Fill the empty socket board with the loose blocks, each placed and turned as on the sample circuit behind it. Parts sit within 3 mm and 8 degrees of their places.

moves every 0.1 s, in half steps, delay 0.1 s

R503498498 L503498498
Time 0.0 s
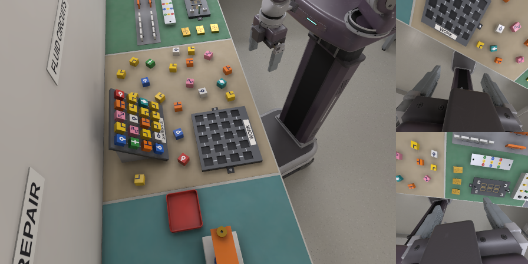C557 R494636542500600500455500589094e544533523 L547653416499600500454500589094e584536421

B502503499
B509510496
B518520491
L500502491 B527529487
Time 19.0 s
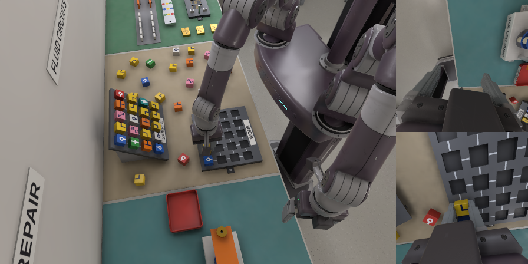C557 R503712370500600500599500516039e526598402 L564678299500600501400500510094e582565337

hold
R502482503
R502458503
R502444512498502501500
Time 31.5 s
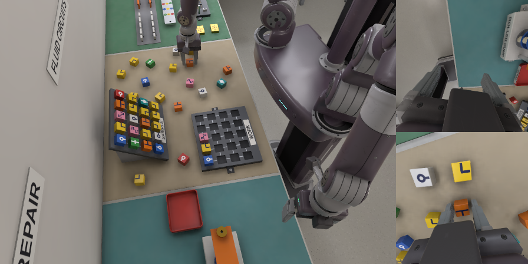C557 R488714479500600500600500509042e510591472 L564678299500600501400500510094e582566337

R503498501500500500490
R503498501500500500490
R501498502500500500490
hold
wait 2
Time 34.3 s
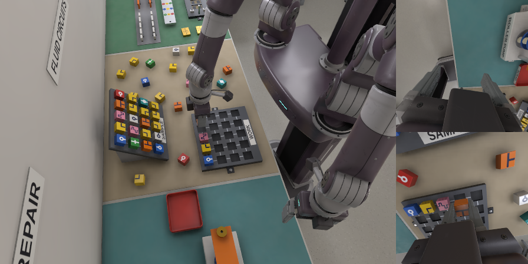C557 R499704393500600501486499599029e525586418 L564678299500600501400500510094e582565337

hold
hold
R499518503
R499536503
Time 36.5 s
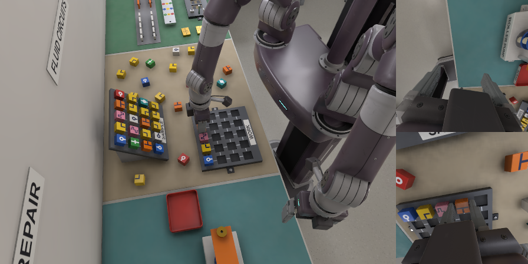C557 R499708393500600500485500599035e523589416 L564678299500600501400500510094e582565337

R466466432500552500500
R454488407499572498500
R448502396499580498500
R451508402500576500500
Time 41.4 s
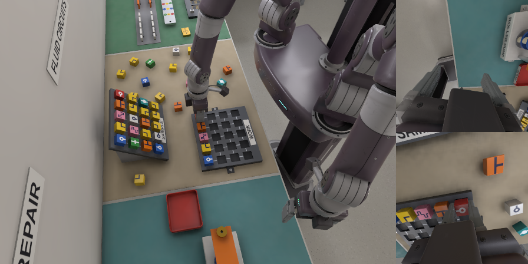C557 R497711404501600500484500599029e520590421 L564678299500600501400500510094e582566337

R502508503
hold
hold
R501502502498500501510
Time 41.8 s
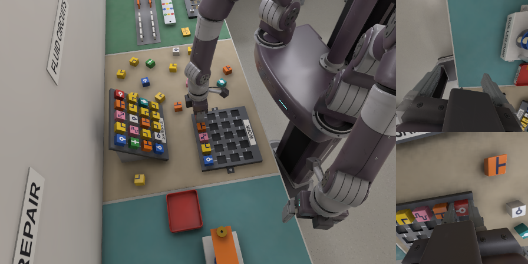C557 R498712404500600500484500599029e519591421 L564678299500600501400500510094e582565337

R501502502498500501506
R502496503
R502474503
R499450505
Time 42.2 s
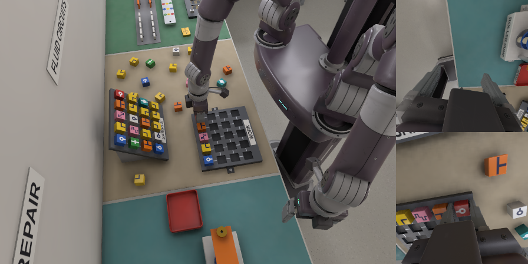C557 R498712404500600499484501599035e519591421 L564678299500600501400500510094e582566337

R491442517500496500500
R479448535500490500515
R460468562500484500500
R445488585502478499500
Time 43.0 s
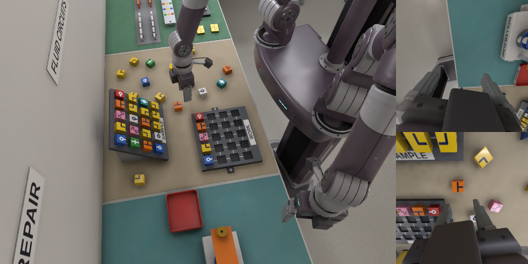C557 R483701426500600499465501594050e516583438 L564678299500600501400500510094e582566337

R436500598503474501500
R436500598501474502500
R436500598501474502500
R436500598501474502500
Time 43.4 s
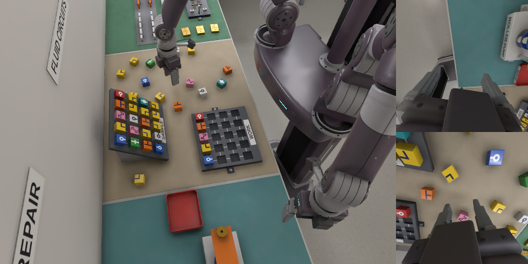C557 R470701446501600499448501585050e509586450 L564678299500600501400500510094e582566337

R435500599502474503500
R435500597504474502500
R438502593503476501500
R442508588501478502500
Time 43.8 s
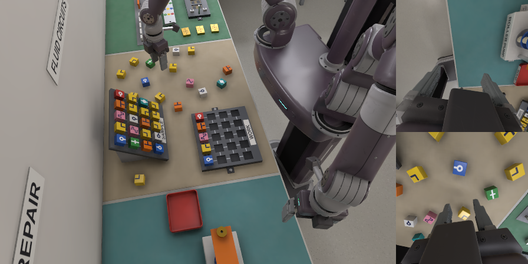C557 R457701466500600499433501574050e503592461 L564678299500600501400500510094e582565337

R456518569501482502500
R472526544501488502500
R489520520
hold
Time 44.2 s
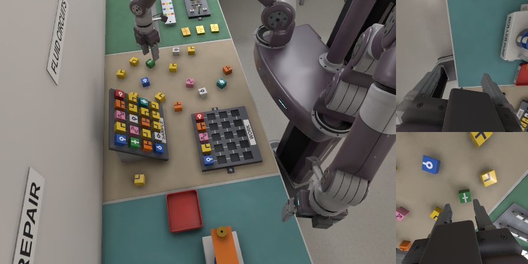C557 R447704480501600499424501565050e497600469 L564678299500600501400500510094e582565337

hold
hold
hold
hold
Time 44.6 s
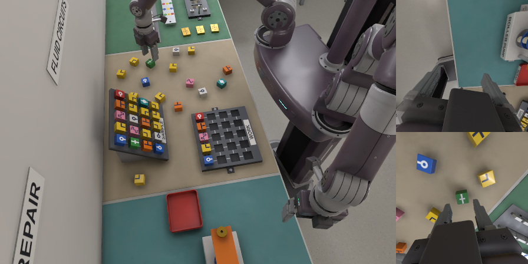C557 R447705481500600499424501565050e497601470 L564678299500600501400500510094e582565337

hold
R502498499
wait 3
R495520496500500500492
R491540492
R492544493
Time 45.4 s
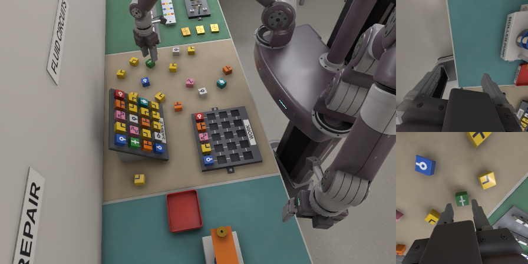C557 R446708480500600499424501565042e496603470 L564678299500600501400500510094e582565337

R496530498501498502500
R502516499
R503504501501500502500
hold
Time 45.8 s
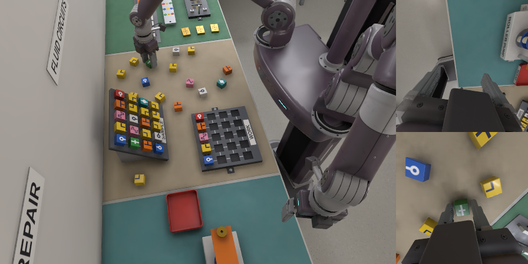C557 R445714479500600500423500564042e494608469 L564678299500600501400500510094e582565337

R502498499500500500460
R502498499500500500460
R502498499500500500469
hold
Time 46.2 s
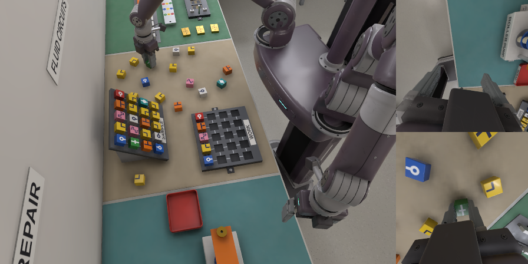C557 R445714479500600500423500564029e494608469 L564678299500600501400500510094e582565337

R503494501
R503470501
R503446498
R512436484500504500500
R522440467500506500500
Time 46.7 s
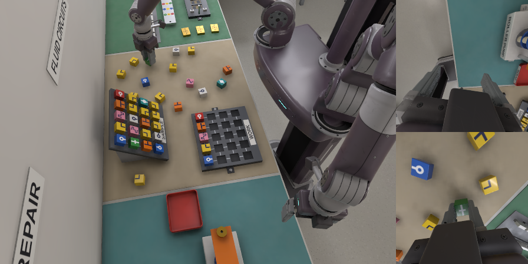C557 R445709479500600500423500564029e495604469 L564678299500600501400500510094e582565337

R539458439499510498500
R553476415499514498500
R560488404499516498500
R562496403499516498500
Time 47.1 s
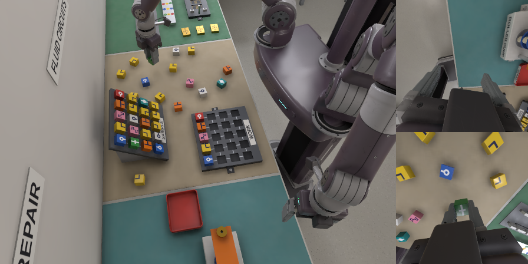C557 R452700467499600500428499570029e501593462 L564678299500600501400500510094e582565337

R562500403499518498500
R562500403497518499500
R562498403497516499500
R561498405499516498500
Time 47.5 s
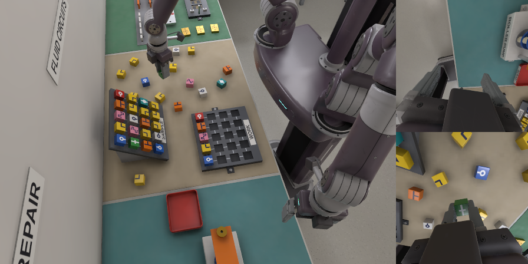C557 R464700447500600500438499578029e507587450 L564678299500600501400500510094e582565337

R560498404499518498500
R562500403497518499500
R562500403497516499500
R562498403497516499500
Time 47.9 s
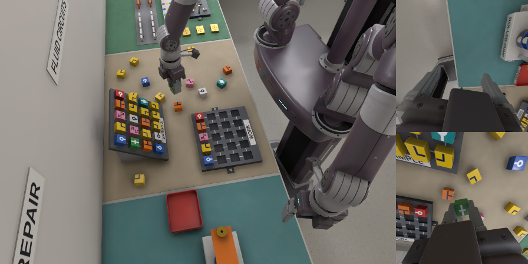C557 R477700427500600501448499585029e514584438 L564678299500600501400500510094e582565337

R562500403499516498500
R562500403499516498500
R562500403497518499500
R562498403497518499500
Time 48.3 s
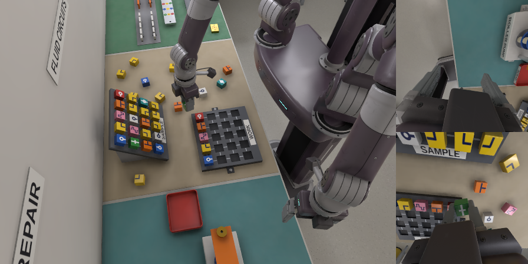C557 R489700406500600501458499591029e521584426 L564678299500600501400500510094e582566337

R562498403497516499500
R563500404497516499500
R563500404497516499500
R560500404497516499500
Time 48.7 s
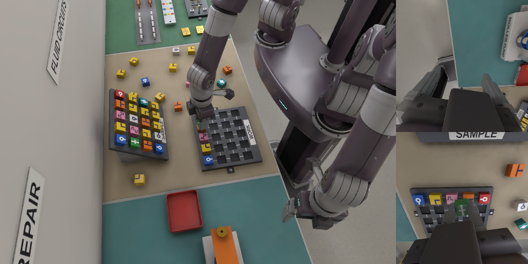C557 R501699386499600501469499595029e528585415 L564678299500600501400500510094e582566337

R559504406499516498500
R555508411499516498500
R543518434497512499500
R527526459497508499500
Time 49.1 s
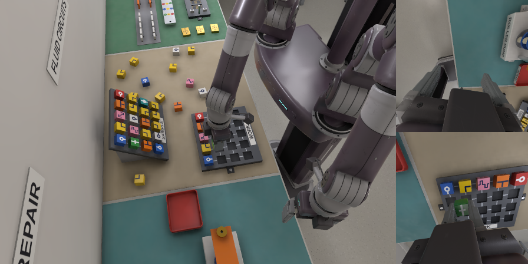C557 R513700366500600501481499598029e535590404 L564678299500600501400500510094e582565337

R513520483
R504506495
hold
R501498502
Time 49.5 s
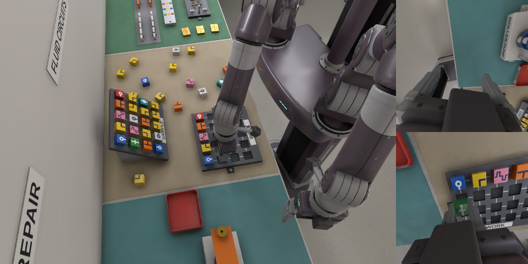C557 R516704360500600500484500599029e537593400 L564678299500600501400500510094e582565337

hold
hold
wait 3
R499518505
R497536506
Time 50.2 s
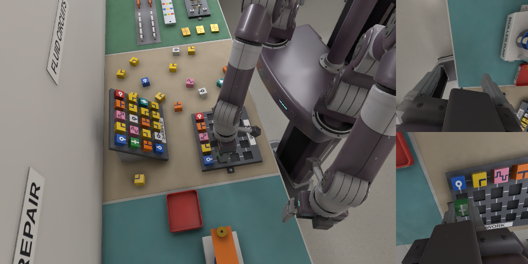C557 R516704360500600500484500599029e536593400 L564678299500600501400500510094e582565337

R498536504
R498522501
R501514502
R502512503
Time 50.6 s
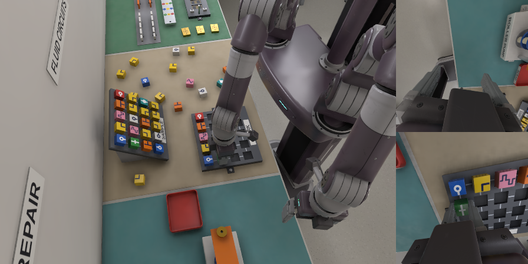C557 R516711361500600500484500599029e535598398 L564678299500600501400500510094e582565337

R502508503
hold
hold
R502502503500500500510
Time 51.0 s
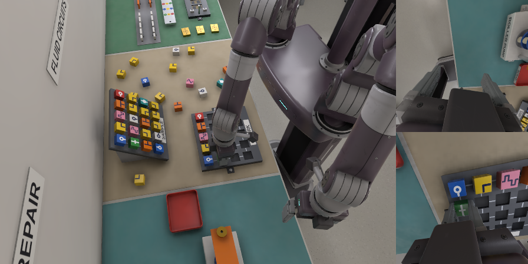C557 R516712361500600500484500599029e535599397 L564678299500600501400500510094e582565337

R502502503500500500506
hold
hold
R501484502
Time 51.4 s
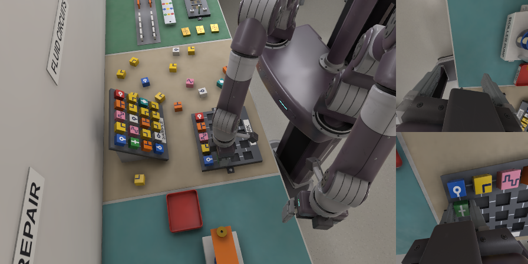C557 R516713361500600500484500599035e535599397 L564678299500600501400500510094e582565337

R501460502
R498444513
R492442530500502500500
R483458556500506500515
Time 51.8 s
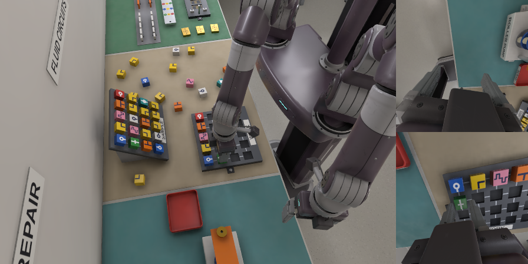C557 R515705362500600500484500599035e536594400 L564678299500600501400500510094e582565337

R473478587500508500500
R469494607500510500500
R467500616500512500500
R467500616502512499500
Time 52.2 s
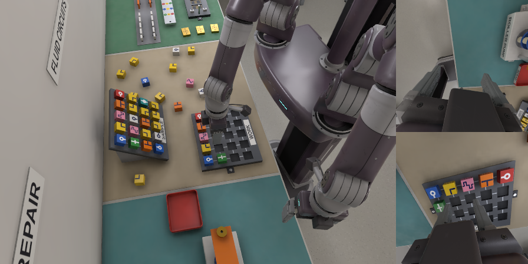C557 R510701380500600499491501600050e533586410 L564678299500600501400500510094e582565337

R467500616503510501500
R466500614503510501500
R466500614503510501500
R467500616503510501500
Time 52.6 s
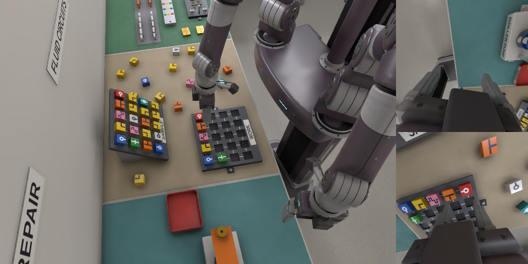C557 R503701404500600499498501600050e528582423 L564678299500600501400500510094e582566337

R467500616501512502500
R465500617501512502500
R467500616503510501500
R466500614503510501500
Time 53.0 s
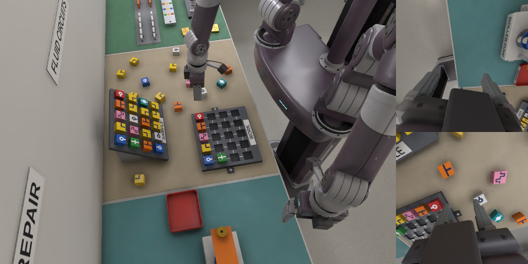C557 R496701427500600499506501600050e523580436 L564678299500600501400500510094e582566337

R467504611503510501500
R472512596503510501500
R481524568
R490524538
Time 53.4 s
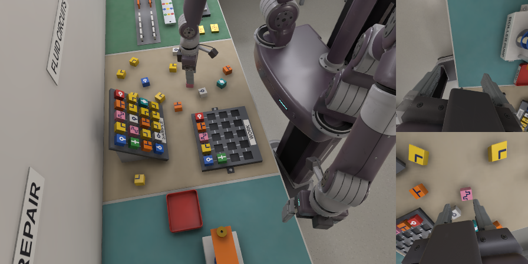C557 R490703448500600499513501599050e518581450 L564678299500600501400500510094e582566337

hold
hold
hold
R501500502500502500500
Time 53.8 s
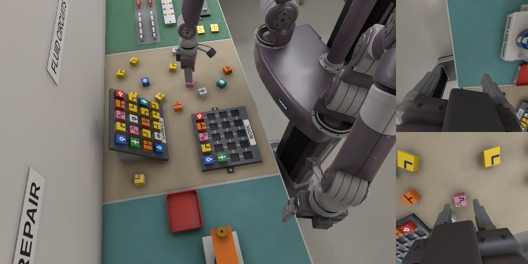C557 R489705450500600500513500599050e515583452 L564678299500600501400500510094e582566337

hold
hold
R498520497500500500492
R499540494
